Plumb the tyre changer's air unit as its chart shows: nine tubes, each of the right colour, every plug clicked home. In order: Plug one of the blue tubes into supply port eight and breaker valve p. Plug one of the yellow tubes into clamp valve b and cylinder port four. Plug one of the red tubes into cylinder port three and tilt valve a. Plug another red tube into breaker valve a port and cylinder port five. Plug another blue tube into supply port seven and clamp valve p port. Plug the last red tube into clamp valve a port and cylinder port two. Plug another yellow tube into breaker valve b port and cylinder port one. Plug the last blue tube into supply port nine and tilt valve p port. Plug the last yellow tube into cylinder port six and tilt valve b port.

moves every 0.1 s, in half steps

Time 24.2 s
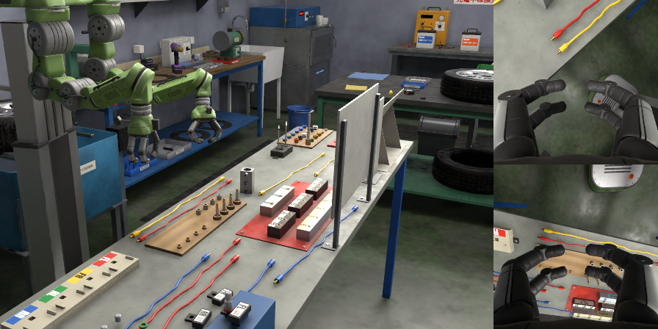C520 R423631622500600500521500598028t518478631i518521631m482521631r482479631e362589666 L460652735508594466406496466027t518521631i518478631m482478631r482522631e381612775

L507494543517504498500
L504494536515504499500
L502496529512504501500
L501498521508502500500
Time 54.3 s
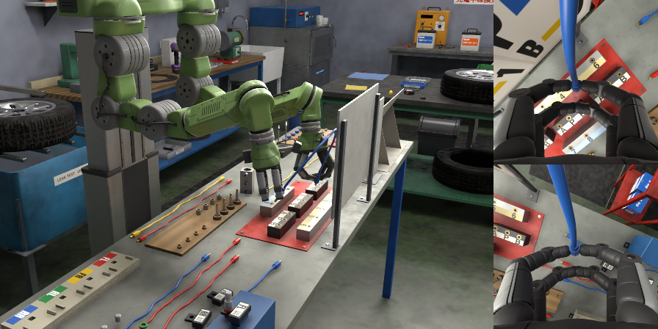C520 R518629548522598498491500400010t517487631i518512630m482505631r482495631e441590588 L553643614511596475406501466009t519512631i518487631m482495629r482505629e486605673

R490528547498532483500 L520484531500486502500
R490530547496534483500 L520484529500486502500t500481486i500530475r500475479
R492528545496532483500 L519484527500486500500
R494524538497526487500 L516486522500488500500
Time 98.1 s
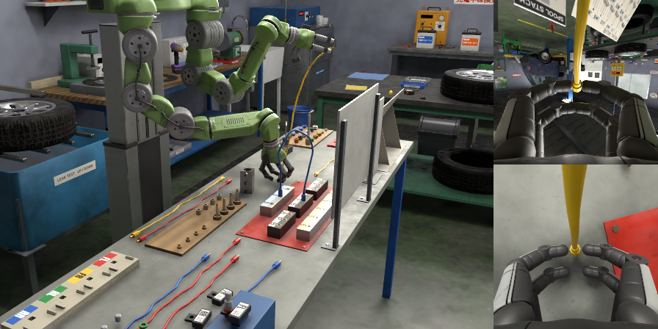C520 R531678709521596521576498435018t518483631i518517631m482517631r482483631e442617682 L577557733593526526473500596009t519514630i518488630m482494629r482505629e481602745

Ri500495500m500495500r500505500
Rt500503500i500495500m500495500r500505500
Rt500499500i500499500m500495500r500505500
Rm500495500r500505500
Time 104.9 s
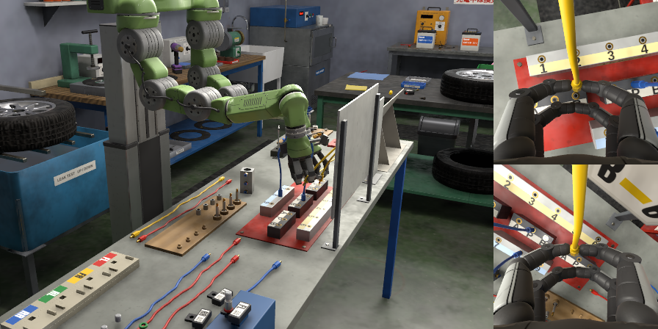C520 R543642611517598503515501401009t520487631i518511631m482505629r482495629e465591646 L562663668533591474438500422009t519514630i518488630m482494629r482505629e485607738

hold
hold
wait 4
L492510508
L486524515
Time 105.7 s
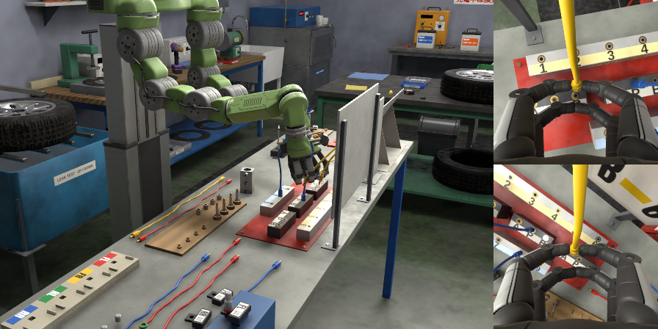C520 R543642611517598503515501401009t520487631i518511631m482505629r482495629e465591646 L562664668533591474438500422009t519514630i518488630m482494629r482505629e485607738

L487524513
L492516506500500500500
L495512505
L495510503
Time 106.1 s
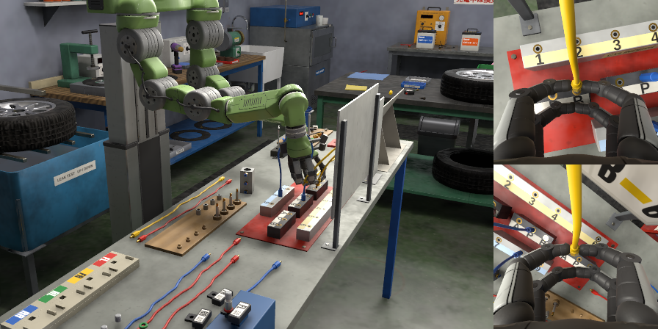C520 R543642611517598503515501401009t520487631i518511631m482505629r482495629e465591646 L560669670533591474438500422009t519514630i518488630m482494629r482505629e483609740

L495508503
L495508505502500502500
Rt498520485i501471476 L492504508506500508500
L488502510511500515500t500491494i499514491m500512492r500487491
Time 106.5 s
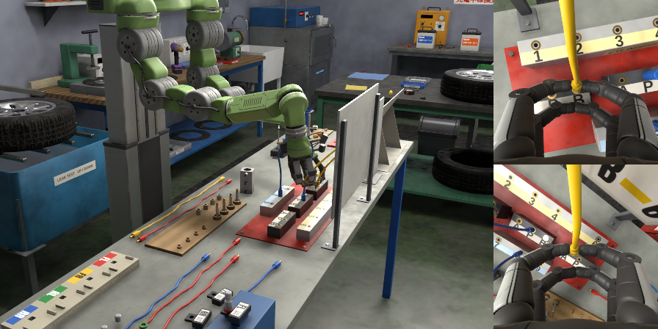C520 R543642611517598503515501401009t519487631i518512631m482505629r482495629e465591646 L559670670531592475438500422009t519514630i518488630m482494629r482505629e484608739

Ri501471476 L486502509516500520500t500489493i499517489m500515490r500484489
Rt501520486i501471476 L486502509519500525500t500487492i499520487m500518487r500482486
Ri501470476 L490498508521500527500t500486491i499523484m500520485r500479484
L493498505521500527500t500489493i499518488m500516489r500484488
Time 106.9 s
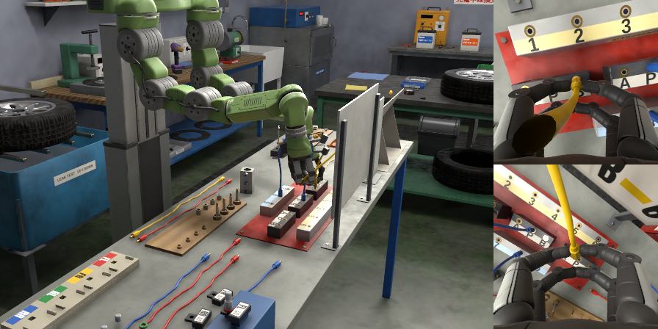C520 R543642611517598503515501401009t516487630i518512631m482505629r482495629e465591646 L557670672515598487438500422009t519513629i518488630m482494629r482505629e491602733

L498500502515500518500t499490494i499518489m500515490r500484489
Lt499488493i499520487m500518488r500482487
L498502502t499486491i499523484m500520485r500479484
Lt500484489i499525482m500522482r500477481
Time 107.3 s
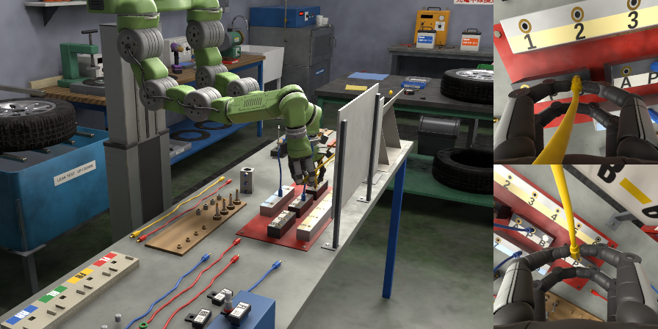C520 R543643610517598503515501401009t517487631i518512631m482505629r482495629e465591646 L557670672508599494438500421009t518513629i518488630m482494629r482505629e495598729

Lt501482488i499527479m500524480r500475479
Li499527479
Li499527479
Lt499482488i499527479
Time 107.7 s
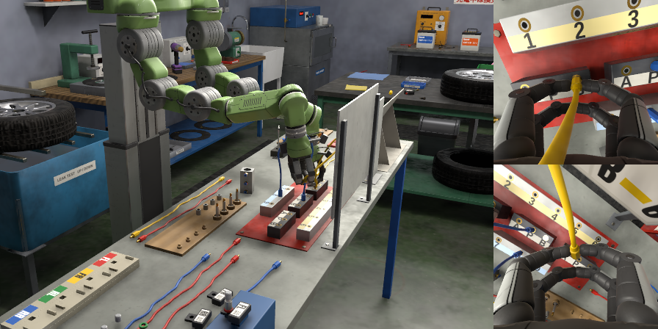C520 R543642611517598503515501401009t517487631i518512631m482505629r482495629e465591646 L557670672508600494438500422009t520513629i518488630m482494629r482504629e495598729

L500502500t498483488i499527480m500524481r500476480
L500506500i499526480
L498512502i499527479m500524480r500475479
L495516505t501482488i499528479
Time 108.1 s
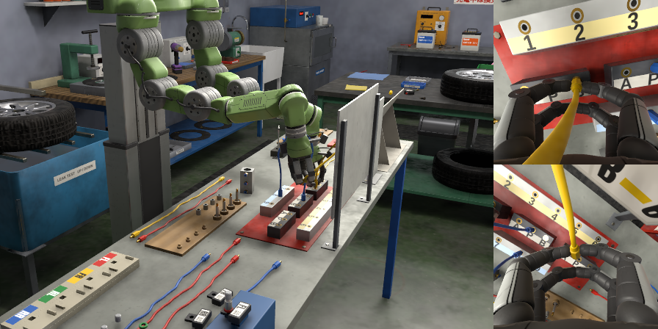C520 R543642611517598503515501401009t517487631i518512631m482505629r482495629e465591646 L557670672508599493438500421010t517513629i518488630m482494629r482504629e496598729

L492520506i499528480
L492524506
L492526506i499527480
L492526508
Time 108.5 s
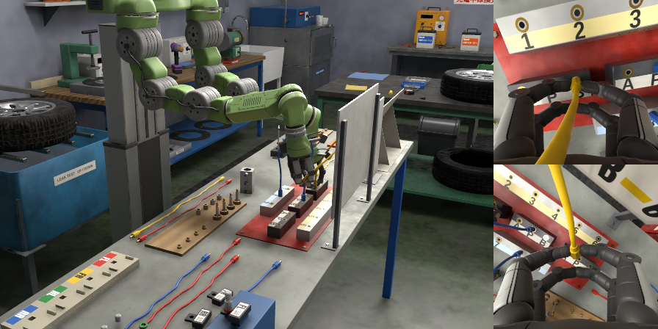C520 R543642611517598503515501401009t517487631i518512631m482505629r482495629e465591646 L557672672509599492438500421009t518513629i518487630m482494629r482504629e495599729

L492524508
hold
hold
hold
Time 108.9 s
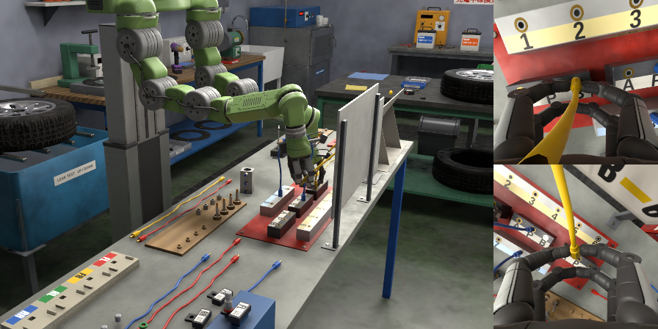C520 R543642611517598503515501401009t517487631i518512631m482505629r482495629e465591646 L557672672509599492438500421010t518513629i518487629m482494629r482504629e495599729

Rt502519486i499470475 L492520508
L492516506
L494510507
L495504505
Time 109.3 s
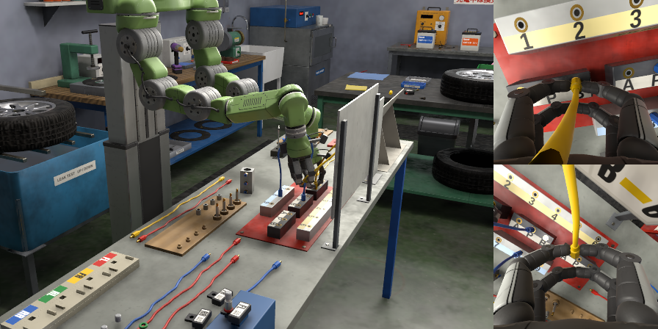C520 R543642611517598503515501401009t519487630i518512631m482505629r482495629e465591646 L557672672509599492438500421010t518513629i518487629m482494629r482504629e495599729

L497502503
L497502503
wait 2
L498498502500500500500
hold
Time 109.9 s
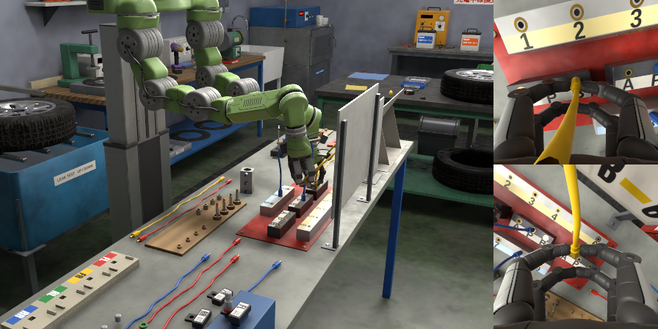C520 R543642611517598503515501401008t519488630i518512631m482505629r482495629e465591646 L557672672508599493438500421009t518512629i518487630m482494629r482504629e495599729

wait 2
Lt500483489m500524481r500476480
L497500503t500492495i500515492m500513492r500487492
L497502503t500501500i500501500m500500501r500500501
L495502503i500499500m500498500r500502500
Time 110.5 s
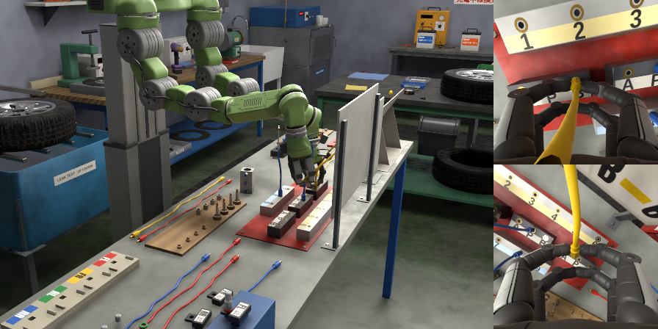C520 R543642611517598503515501401008t519488630i518512631m482505629r482495629e465591646 L557672672508599493438500421010t518513629i518487630m482494629r482505630e495599729

Lt500502500i500498500m500497500r500503500
Lt500502500i500498500m500497499r500503499
L500500502500502500500t500504500i500497500m500496500r500503500
Lt500508500i500491500m500488500r500514500
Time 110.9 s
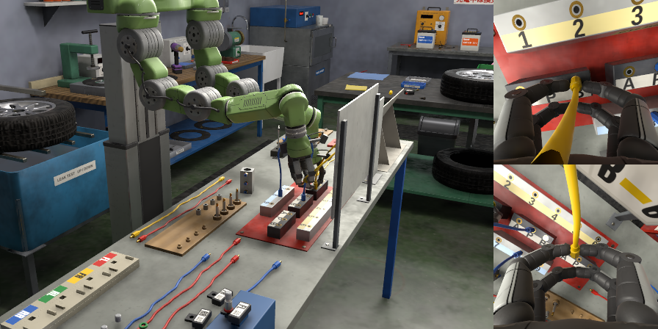C520 R543642611517598503515501401008t519488630i518512631m482505629r482495629e465591646 L557672672508599493438500422015t518516629i518484630m482490629r482508630e495599729

L498498502500500500500t500506501i500491500m500488501r500514501
Li500495500
Lt501501501i500500501
Li500501500r500501500
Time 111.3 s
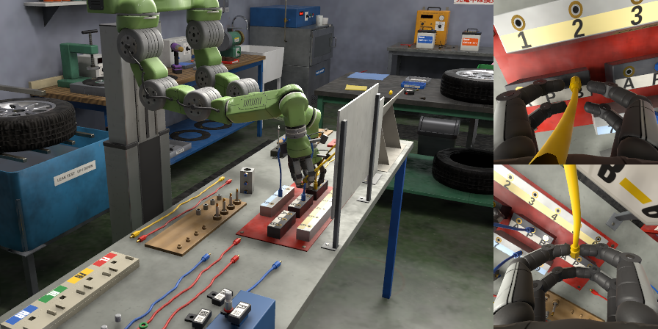C520 R543642611517598503515501401008t519488630i518512631m482505629r482495629e465591646 L556672672508599494438500422028t518522631i518478631m482479630r482522631e495599729

L500498502i500501500
hold
hold
L495488503500504500500
L493470503498508498500m500500501
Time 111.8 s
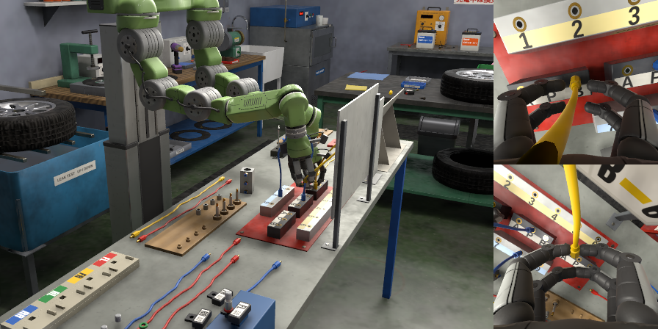C520 R543643611517598503515501401008t519488630i518512631m482505629r482495629e465591646 L556671672508599493436500423028t519522631i518478630m482479630r482521631e495599729

L479462491497516497500
L461462475497526497500
L440472474497530497500
L420480480495530497500
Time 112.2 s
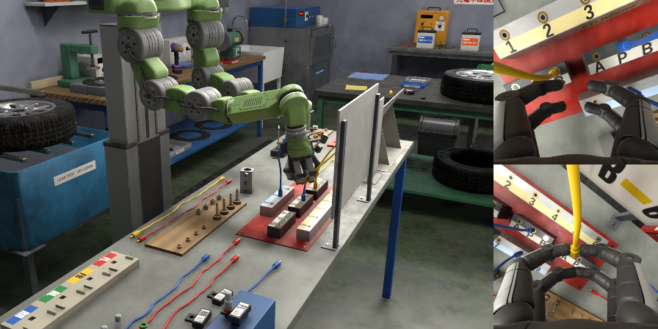C520 R543642611517598503515501401008t519488630i518512631m482505629r482495629e465591646 L547664668509599489423500436030t519522631i518476631m482478631r482521631e489599731

L411486496495528497500i500504499
L410486511495526497500
L433490514497520497500i500501500
L469496510498510500500
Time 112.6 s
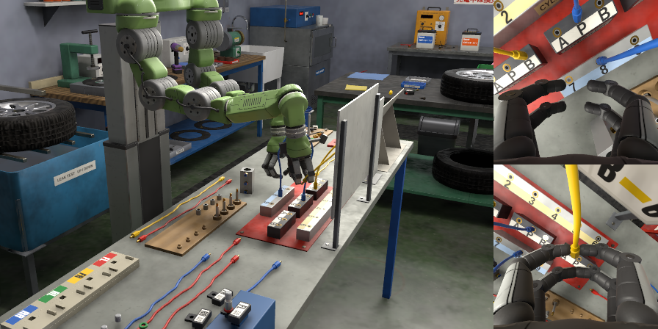C520 R543642611517598503515501401008t519488630i518512631m482505629r482495629e465591646 L531661668510598484414501449027t519522631i518479630m482478631r482521631e477602739

hold
L502502500
Rt499518487i501470474
hold
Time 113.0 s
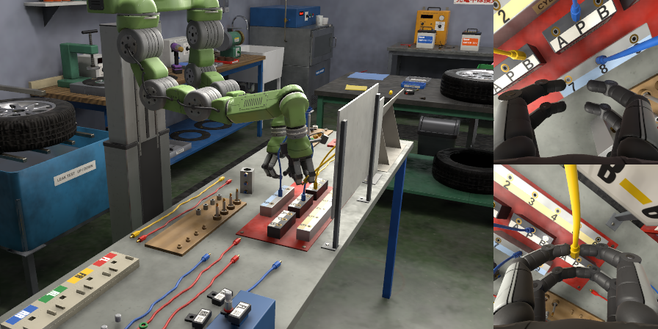C520 R543643611517598503515501401008t519488630i518512631m482505629r482495629e465591646 L532662668509598484414500450027t519522631i518479630m482478631r482521631e477602739

hold
Ri501470474 L497498505
hold
hold
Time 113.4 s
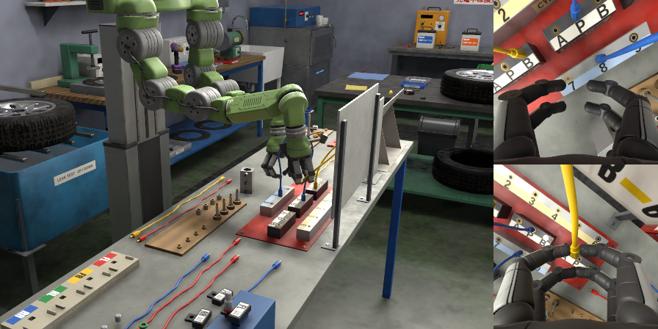C520 R543642611517598503515501401009t518488631i518512631m482505629r482495629e465591646 L531662669509598484414500449027t519522631i518479630m482478631r482521631e477602739

R502500502 L500498502
R507504504500506498500 L498488510
R515506507499514494500 L498478520
R527510516500522490500 L496466534
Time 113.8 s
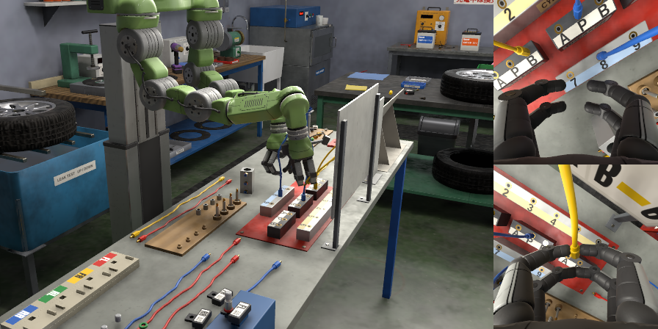C520 R546644611520598502509501400009t518488631i518512631m482505629r482495629e465592647 L531659671509598484414500449027t519522631i518479630m482478631r482521631e476602741

R536514520499528487500 L494460546
R540514521499530487500 L495460552
R542516522499530487500e506504508 L496464556e488504528
R543516520497530487500e506498508 L497472559e486514528
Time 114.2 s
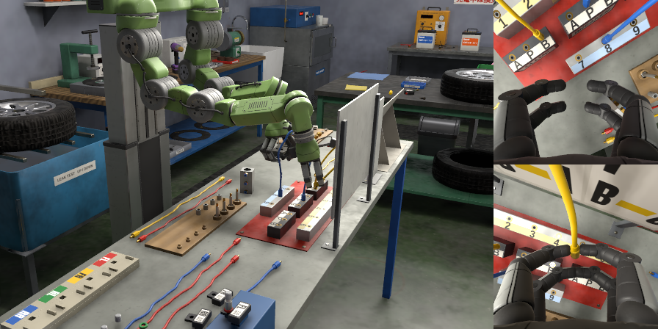C520 R555648615528596497487501401009t518488631i518512631m482505629r482495629e467593650 L531651682510598483414500450027t519522631i518479630m482478631r482521631e472601748

R543518520497532487500e506496512 L497478561e485516529
R541520519495532487500e506496512 L494482562e483514529
R538526523495532487500e505498513 L494484564e482514527
R527542526494532488500 L494484564
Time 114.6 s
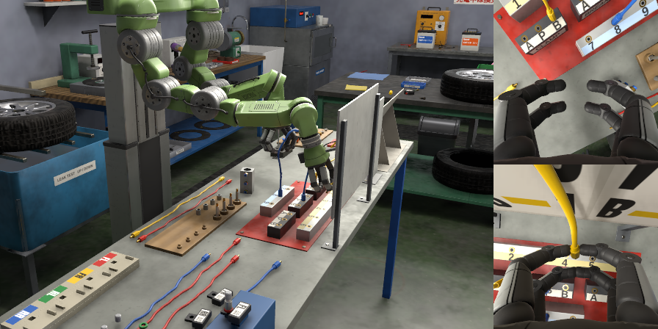C520 R563652618534593489467500406009t518488631i518512631m482505629r482495629e469593654 L530647693510598483414500449027t519522631i518479630m482478631r482521631e468604754

R516558528494530490500 L494484562
R507558524496526491500 L495486552
R502546517495518493500 L496490536
R498528508497510495500 L498494518
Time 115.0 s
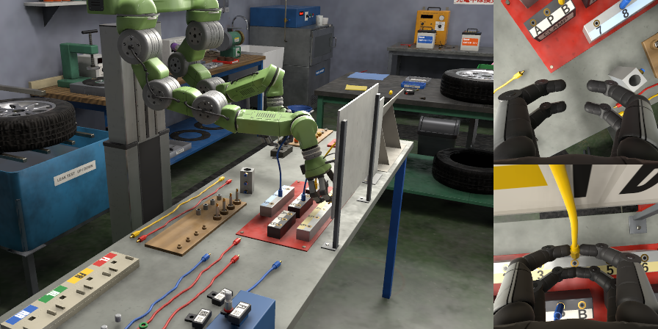C520 R566664623536591479450500414009t518488631i518512631m482505629r482495629e470597658 L529644705509598483414500449027t519522631i518479630m482478631r482521631e464604759

L499498506
R498500500
hold
hold
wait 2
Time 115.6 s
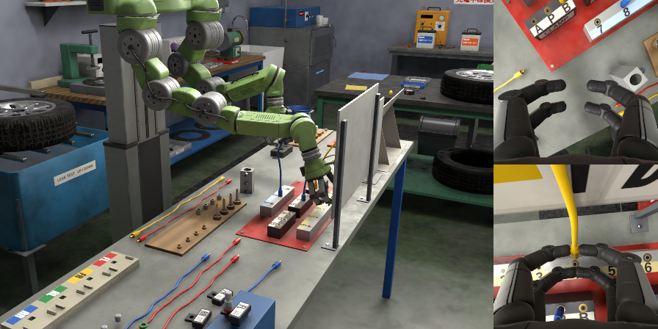C520 R566665623536591479449500414009t518488631i518512631m482505629r482495629e469598659 L529644705509598484414500449027t519522631i518479630m482478631r482521631e463604759

R497496503
hold
hold
hold
R491508504
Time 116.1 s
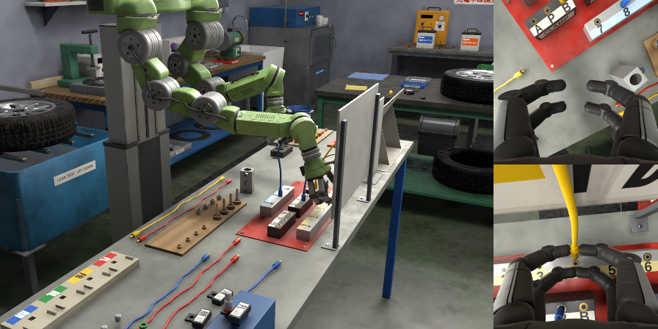C520 R566665624536591479449500414009t518488631i518512631m482505629r482495629e469598659 L529644705509598484414500449027t519522631i518479630m482478631r482521631e463604759

R486516509
R486518509
R490512506
R491510504
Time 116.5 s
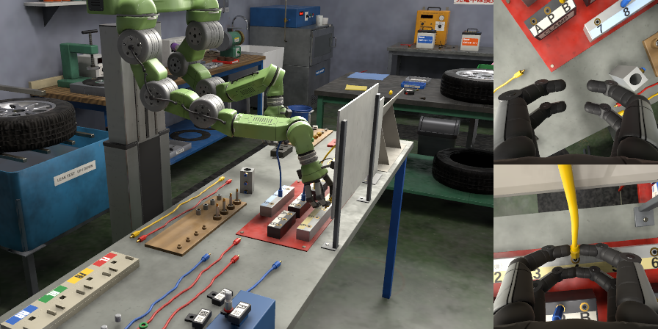C520 R563668625536591479449500414009t518488631i518512631m482505629r482495629e467600660 L529644705509598484414500449027t519522631i518479630m482478631r482521631e463604759

R493508503
R495506503
R493506503
R486504507505498507500
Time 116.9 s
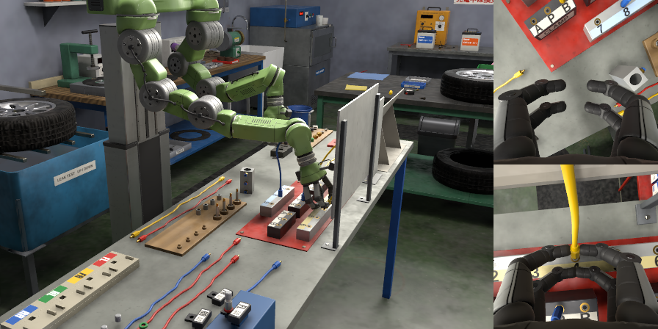C520 R563669625537591479449500414009t518488631i518512631m482505629r482495629e466601660 L529644705509598484414500449027t519522631i518479630m482478631r482521631e464604759

R481502510509498516500
R479502512513500523500i501470475
R477504513516500528500
R479506512517500533500
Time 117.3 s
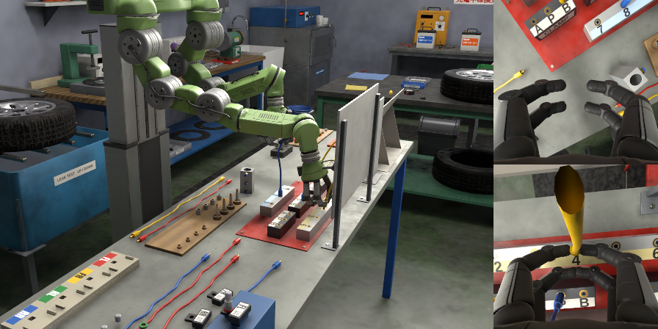C520 R560669627522597487450500414009t518487631i518512631m482505629r482495629e472595658 L529644705509598484414500449027t519522631i518479630m482478631r482521631e464604759

R484506509517500533500
R488508506514500521500
Re519502490
R489510504503500505500
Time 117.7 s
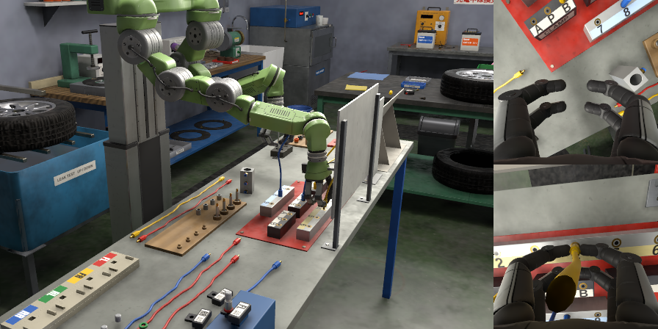C520 R560668627511599494449500414009t518487631i518512631m482505629r482495629e481586654 L529644705509598484414500449027t519522631i518479630m482478631r482521631e463604759

R488510506
hold
hold
hold
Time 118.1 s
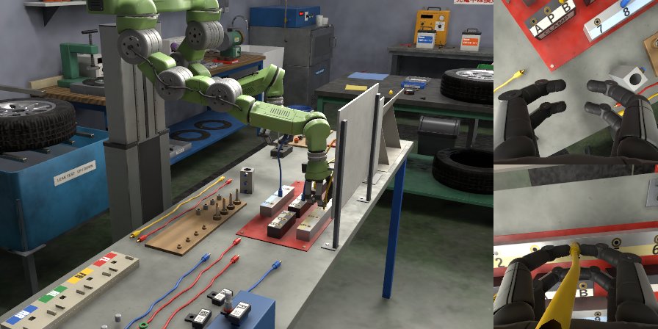C520 R560668627510599494449500414009t518487631i518512631m482505629r482495629e482586654 L529644705509598484414500449027t519522631i518479630m482478631r482521631e463604759

hold
hold
hold
R488512506
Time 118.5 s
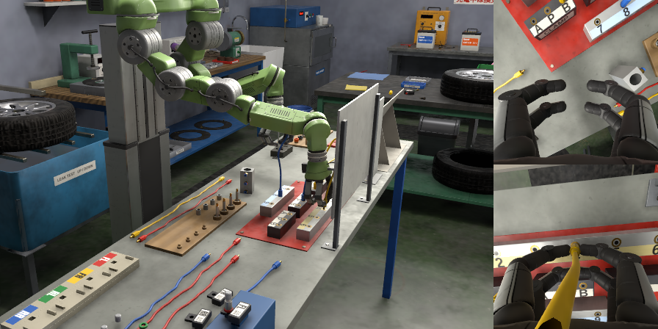C520 R560668627510599494449500414009t518487631i518512631m482505629r482495629e482586654 L529644705509598484414500449027t519522631i518479630m482478631r482521631e463604759

R486518507
R484522509
R486522507i501470474
R486522507i501470475
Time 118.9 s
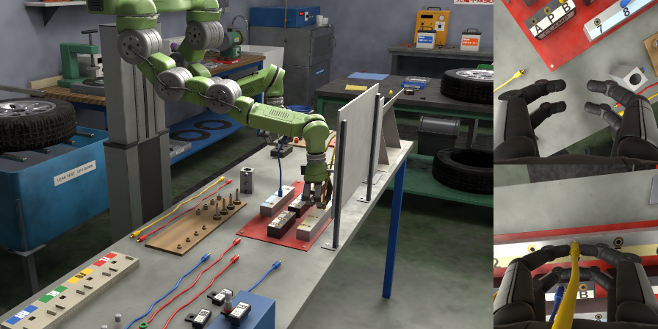C520 R559670628511599494449500414009t518487630i518512631m482505629r482495629e481587654 L529644705509598484414500449027t519522631i518479630m482478631r482521631e463604759

R484526507
R484530509
R482532508t500520486i500470477
R482532508
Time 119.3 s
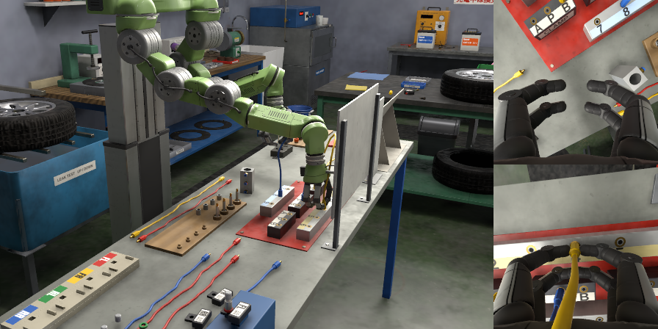C520 R559671628512599494449501414010t518487630i518512630m482505629r482495629e481588654 L529644705509598484414500449027t519522631i518479630m482478631r482521631e464604759

hold
hold
hold
R484520507
R486514507
